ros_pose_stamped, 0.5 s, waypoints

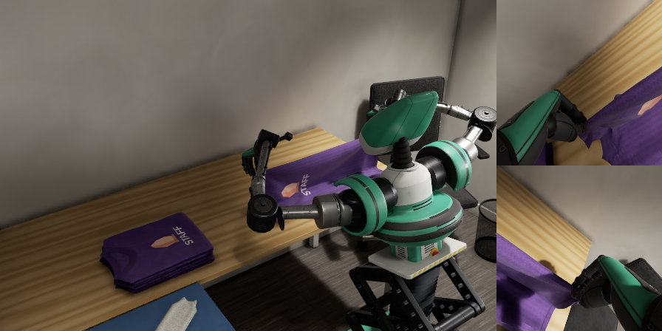R 542 -318 190, 1 1 -100, 100 -1 1, 0, tips 16 37 125, 21 51 126, 4 47 125, -13 47 122, -28 48 109. L 558 281 190, 1 2 -100, -100 3 -1, 0, tips 15 -38 125, 21 -51 126, 4 -50 126, -13 -47 122, -28 -49 110. Base. Camera -885 1182 1209, 74 -44 -50, -53 -85 -4
right_pose: {position: {x: 0.5423, y: -0.3178, z: 0.1898}, orientation: {x: 0.711, y: 0.703, z: 0.008, w: 0.002}}
right_gripper: {position: 0.0000}
right_thumb: {thumb_x: 0.0158, thumb_y: 0.0374, thumb_z: 0.1246}
right_index: {index_x: 0.0212, index_y: 0.0506, index_z: 0.1257}
right_middle: {middle_x: 0.0040, middle_y: 0.0472, middle_z: 0.1255}
right_ring: {ring_x: -0.0129, ring_y: 0.0466, ring_z: 0.1218}
right_little: {little_x: -0.0279, little_y: 0.0484, little_z: 0.1091}
left_pose: {position: {x: 0.5577, y: 0.2807, z: 0.1904}, orientation: {x: -0.697, y: 0.717, z: 0.004, w: 0.010}}
left_gripper: {position: 0.0000}
left_thumb: {thumb_x: 0.0145, thumb_y: -0.0376, thumb_z: 0.1251}
left_index: {index_x: 0.0210, index_y: -0.0510, index_z: 0.1258}
left_middle: {middle_x: 0.0042, middle_y: -0.0504, middle_z: 0.1257}
left_ring: {ring_x: -0.0127, ring_y: -0.0468, ring_z: 0.1219}
left_little: {little_x: -0.0276, little_y: -0.0491, little_z: 0.1095}
base: {forward: 0.0000, left: 0.0000, turn_left: 0.000}

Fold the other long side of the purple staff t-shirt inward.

right_pose: {position: {x: 0.5002, y: -0.3170, z: 0.2271}, orientation: {x: 0.711, y: 0.703, z: 0.005, w: 0.001}}
right_thumb: {thumb_x: 0.0203, thumb_y: 0.0755, thumb_z: 0.1041}
right_index: {index_x: 0.0191, index_y: 0.0288, index_z: 0.1147}
right_middle: {middle_x: 0.0051, middle_y: 0.0368, middle_z: 0.1195}
right_ring: {ring_x: -0.0128, ring_y: 0.0465, ring_z: 0.1218}
left_pose: {position: {x: 0.5153, y: 0.2815, z: 0.2289}, orientation: {x: -0.700, y: 0.714, z: 0.006, w: 0.006}}
left_gripper: {position: 0.0005}
left_thumb: {thumb_x: 0.0206, thumb_y: -0.0781, thumb_z: 0.1033}
left_index: {index_x: 0.0187, index_y: -0.0273, index_z: 0.1147}
left_middle: {middle_x: 0.0049, middle_y: -0.0393, middle_z: 0.1198}
left_little: {little_x: -0.0276, little_y: -0.0490, little_z: 0.1095}
